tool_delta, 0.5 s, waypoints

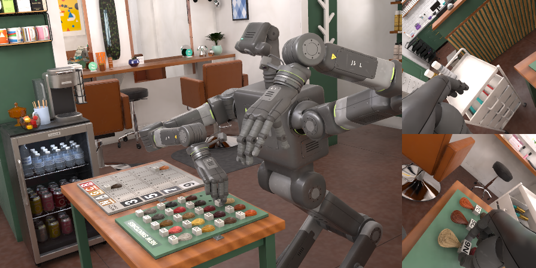R 11 551 1262, 0 100 0, 52 0 -85, 9, tips 15 29 124, 16 62 125, 6 44 72, -10 40 64, -21 39 57. L 110 282 889, 0 100 0, 85 0 53, 96, tips 15 12 123, 21 -106 124, 4 -106 125, -13 -107 122, -28 -104 102. Base. Camera 1430, -2 26 97, 100 8 0

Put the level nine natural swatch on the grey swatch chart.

R502478460499500500491t502517494i502483494m500500495r500500495l501501497 L500500500500500500500 B500500500
